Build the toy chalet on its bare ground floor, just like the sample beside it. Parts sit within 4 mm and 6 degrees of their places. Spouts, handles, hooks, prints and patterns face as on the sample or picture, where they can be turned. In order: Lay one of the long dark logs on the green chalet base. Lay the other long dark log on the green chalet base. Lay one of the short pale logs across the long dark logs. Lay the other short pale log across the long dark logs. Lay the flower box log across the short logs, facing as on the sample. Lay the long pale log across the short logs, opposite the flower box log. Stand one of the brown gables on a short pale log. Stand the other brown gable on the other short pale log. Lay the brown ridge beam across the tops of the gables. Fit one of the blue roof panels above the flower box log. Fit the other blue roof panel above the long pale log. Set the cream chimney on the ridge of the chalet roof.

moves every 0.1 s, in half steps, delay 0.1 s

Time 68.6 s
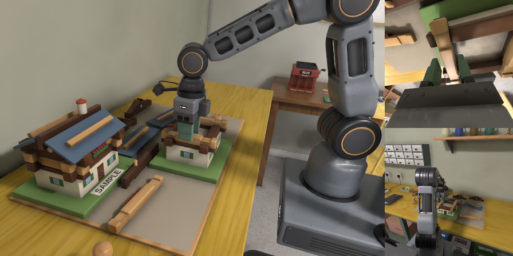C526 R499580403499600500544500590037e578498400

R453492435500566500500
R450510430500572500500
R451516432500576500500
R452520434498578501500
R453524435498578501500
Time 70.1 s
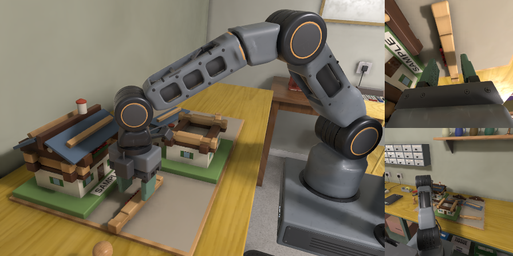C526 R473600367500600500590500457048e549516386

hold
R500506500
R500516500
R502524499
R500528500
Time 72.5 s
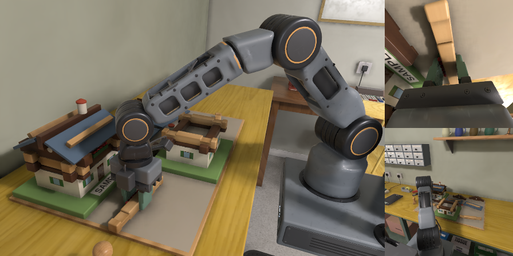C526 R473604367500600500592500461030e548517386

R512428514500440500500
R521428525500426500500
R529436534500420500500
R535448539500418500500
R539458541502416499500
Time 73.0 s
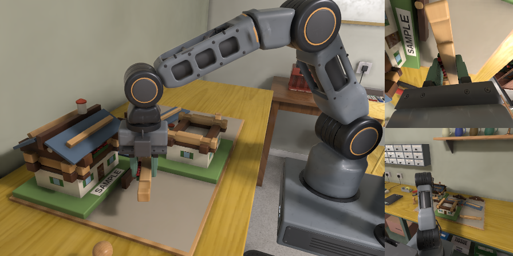C526 R479586373499600499597501523030e559507391

R541468545502416499500
R542476546501416497500
R543480548499414498500
R542484546500414500500
R542486546500414500500
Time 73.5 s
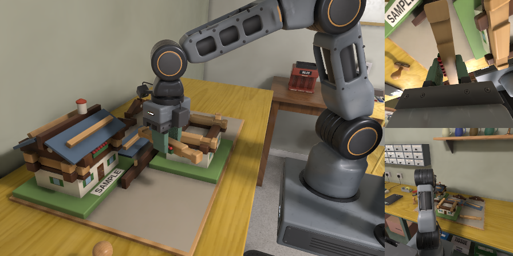C526 R490579386499600499551501586030e572500396

R543488548502414499500
R543488548502414499500
R544486550500414500500
R544486550500416500500
R547488550502416499500
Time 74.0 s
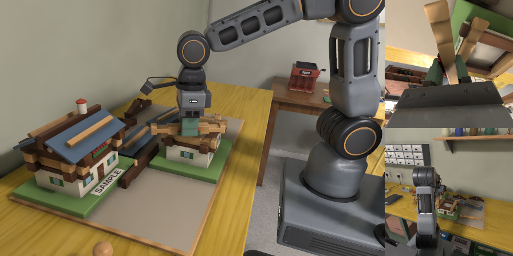C526 R503575399499600499472500596030e584496400

R549488554502416499500
R551492555500418500500
R548506552500426500500
R541520545502438499500
R527528530502454499500
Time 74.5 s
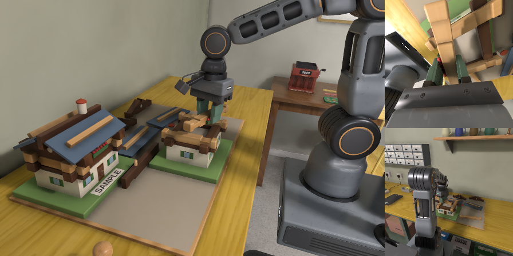C526 R516575414499600499414499551030e595494401

R513530513500470500500
R504518502500484500500
R500504500
R500500500
hold
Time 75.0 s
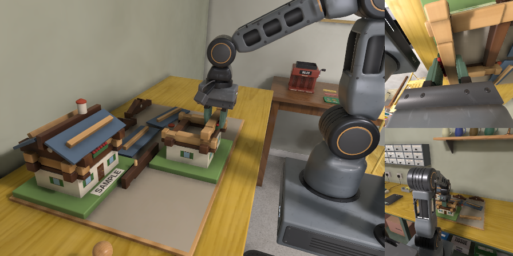C526 R519579416499600500406499533030e595494401

hold
R500504500
R500508500
R500510500
R500512500
R500514500
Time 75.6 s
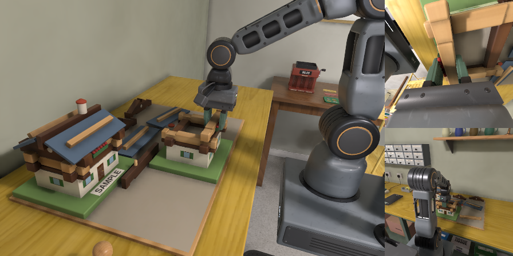C526 R519581416499600500406499534030e594494401

R500514500
R498510501
R498506501
R500502500
hold
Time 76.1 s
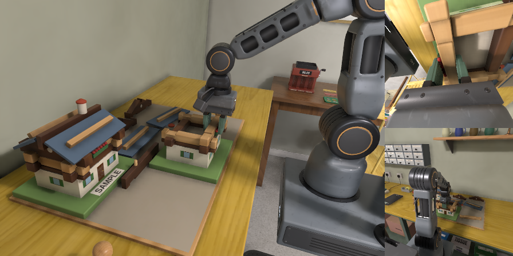C526 R519584416499600500406499534030e593494402

hold
R500502500500500500515
hold
hold
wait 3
R500488500
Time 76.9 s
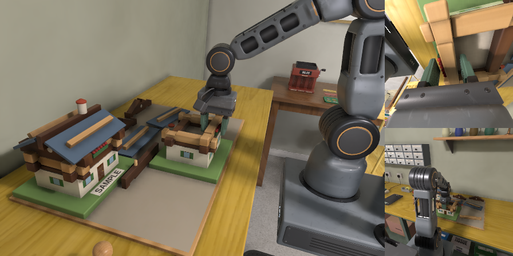C526 R519584416499600500406499534045e592494402

R501468502
R505452523501498502496
R511448560500496500500
R515464593500494500500
R520494614500490500500
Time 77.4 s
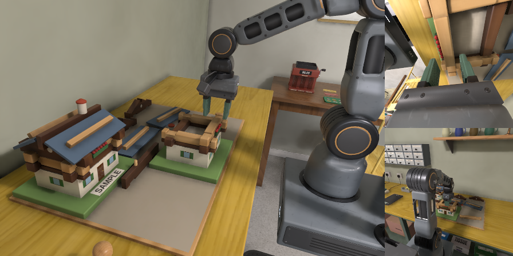C526 R521574428498600500405498531045e597494402

R522514624502488499500
R522522624502490499500
R521536620502490499500
R521554616502490499500
R516570594502490499500
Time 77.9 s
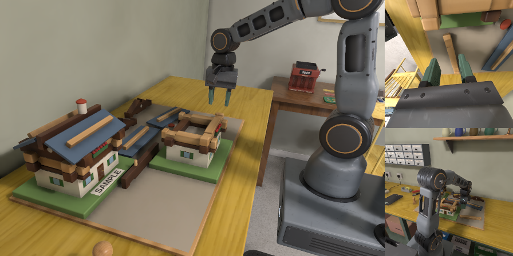C526 R527582461499600500402499521041e587496412

R511582564502492499500
R505578537503494501500
R502562518
R502538506500498500500
hold
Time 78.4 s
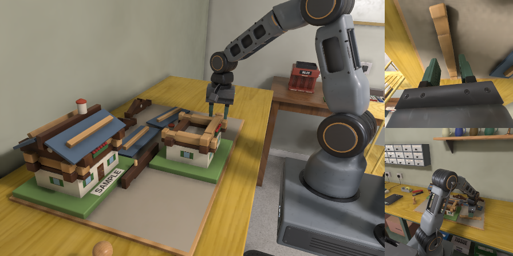C526 R529599471499600500401499516041e579501423

hold
R499500498
hold
hold
R500512500
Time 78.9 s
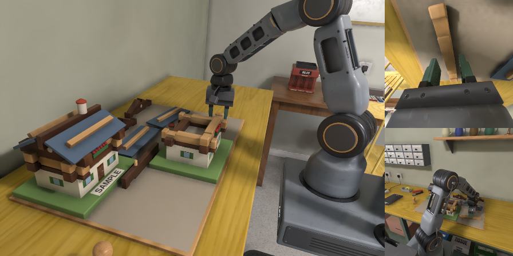C526 R528599471499600500401499516041e579501423

R500522500
R500528500
R500528500
R500524500
R500516500
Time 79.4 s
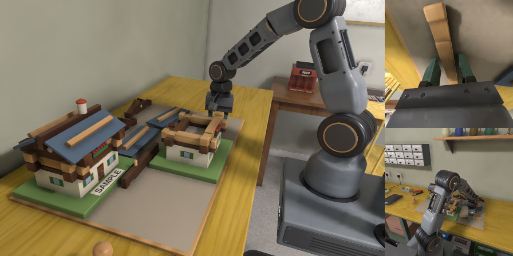C526 R528606471499600500401499516041e576503425

R500508500
hold
hold
R500498500501500502460
hold
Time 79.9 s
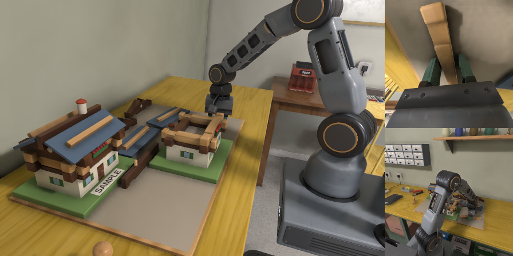C526 R528607471499600500401499516041e576503426

hold
hold
hold
hold
hold
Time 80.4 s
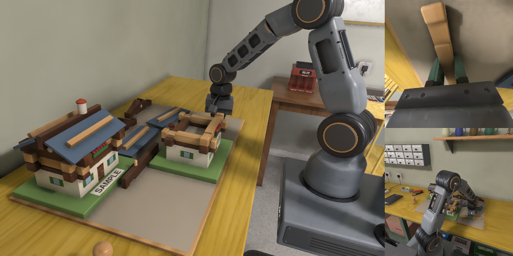C526 R528607471499600500401499516023e576503426

hold
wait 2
R500478500
R500452500
R498420497499504498500
R492396491499506498500
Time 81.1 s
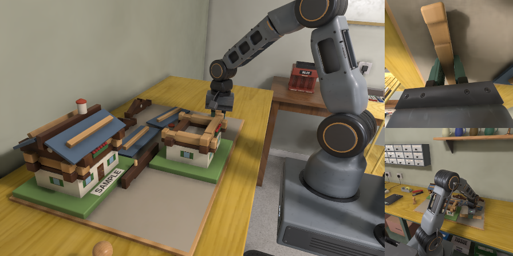C526 R528600471499600500401499517022e580500422

R485384481500506500500
R478384467500508500500
R462400446500508500500
R446424425500508500500
R434462410499508498500
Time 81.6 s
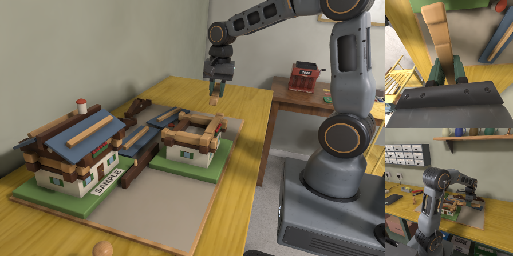C526 R521570461499600501403499523022e587496411

R428496401497510499500
R426520398498510501500
R429530398498508501500
R435534408498506501500
R445538424500504500500
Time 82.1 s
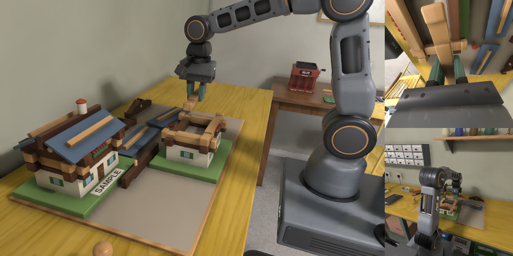C526 R502571434499600500405499531022e578498407

R462540449500504500500
R480536473
R493522490
hold
R500502500
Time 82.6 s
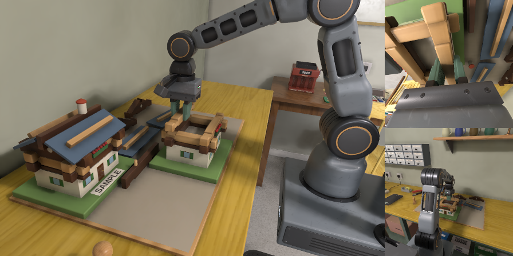C526 R495579425499600500406499534022e573500407

hold
hold
R500504500
R500508500499500503500
R500510500
R500512500
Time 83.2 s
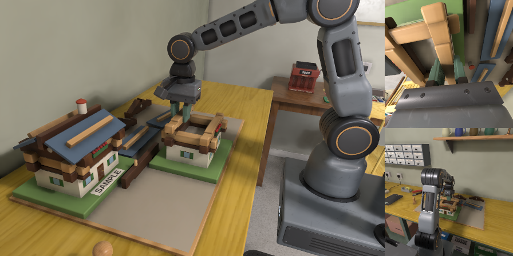C526 R495581425498600500406499534022e573500407

R500514500
R500514500
R500510500
R500506500
R500502500
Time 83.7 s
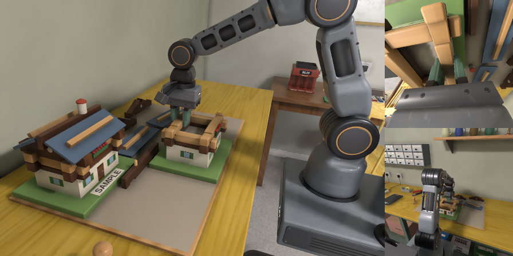C526 R495584425498600500406498534022e572500407

hold
hold
R500502500500500500515
hold
hold
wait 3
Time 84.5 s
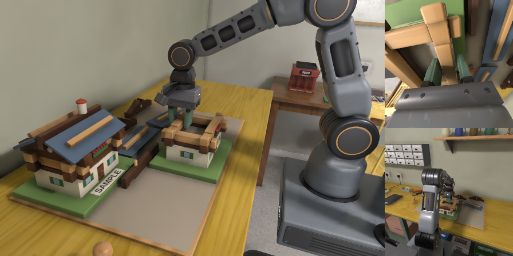C526 R495584425498600500406498534037e572500407

R498486501
R499464503
R488452525501502504508
R467454562503502508500
R453476596505502511500
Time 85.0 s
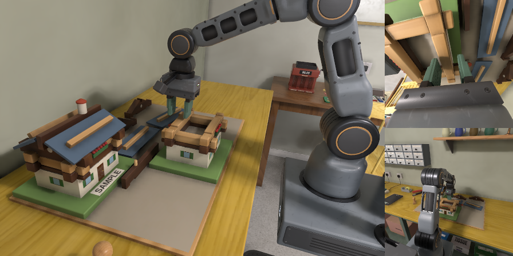C526 R492575431495600501406495534037e572500408

R444502611507502514500
R439518619505502516500
R437526620507502517500
R439526619508502519500
R438524621508502519500
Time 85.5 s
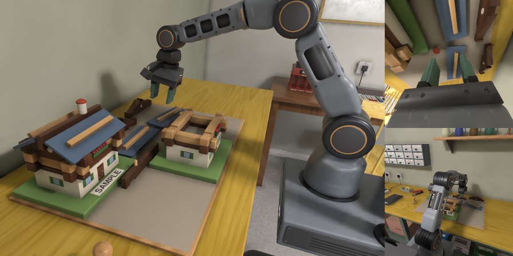C526 R476579463481598507409480535045e559511422

R438526621508502519500
R437528620508502516500
R441526610507502514500
R448528596506502513500
R457530576505502511500
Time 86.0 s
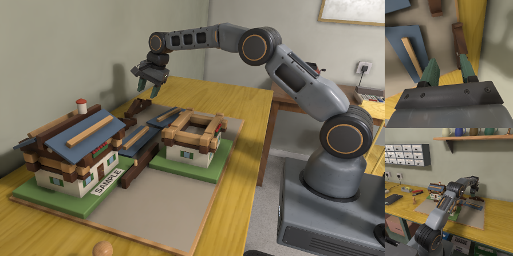C526 R460586494468594513413466535045e546534439

R468532550503502508500
R477530527
hold
R497504502501500502500
R500498500
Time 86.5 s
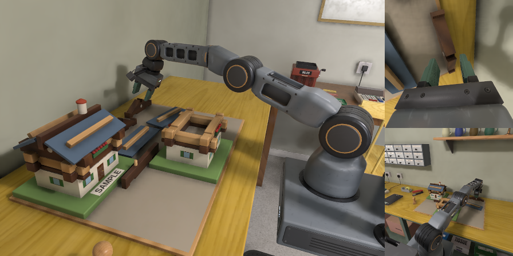C526 R455591501465593514415462536045e541549444

hold
R498506501
R497514502
R492524503
R491528504
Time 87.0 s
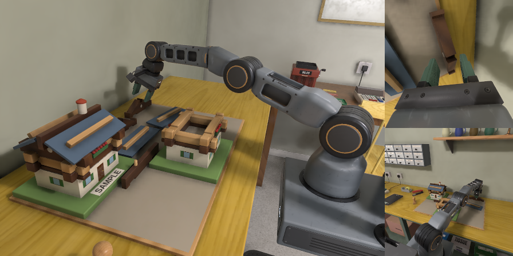C526 R455594502465592514415462536045e541552445

R491526504
R494520502
R500516500
R508510497501500502500
R512508497
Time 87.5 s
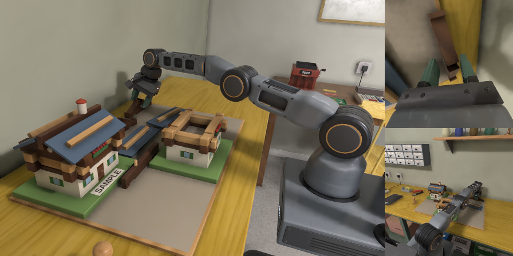C526 R454600502464592515415461535045e540554445

R509504496
hold
hold
R500500500500500500460
R500500500500500500460
R500500500500500500460
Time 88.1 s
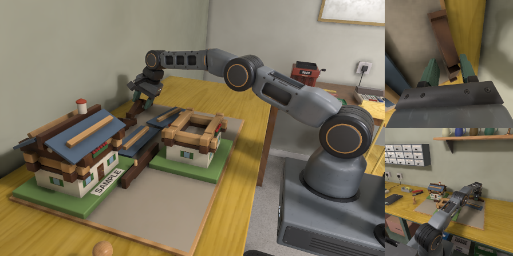C526 R455600502464592515415461535045e541549444

R500500500500500500460
R500502500499500498467
R500506500
hold
hold
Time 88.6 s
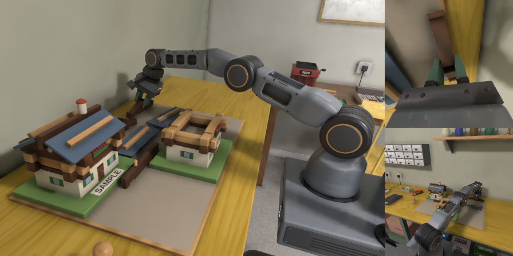C526 R455599501464592515415462536025e541550444

hold
R502488499498504501500
R509464492496508501500
R527436473492520498500
R548426449485534495500
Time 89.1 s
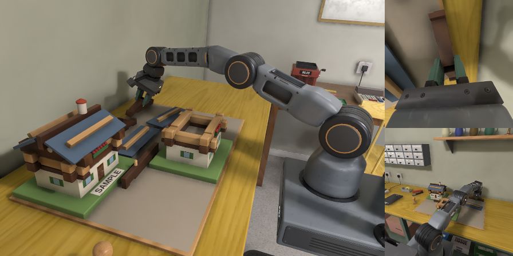C526 R457594500465593514417462541024e544541442

R563434428481544493500
R572450417478550493500
R578458411477556491500
R576462412479558490500
R576466412479562490500
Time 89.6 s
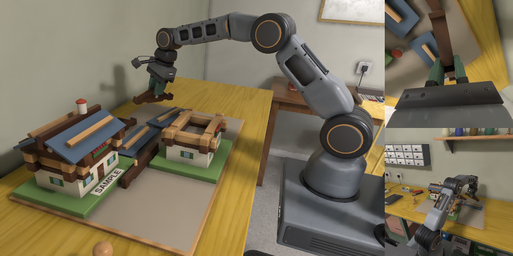C526 R475579479476597510443478579024e559513427

R576466412481562489500
R576464412483562489500
R576462412485562488500
R578462411487558487500
R578466411488554486500
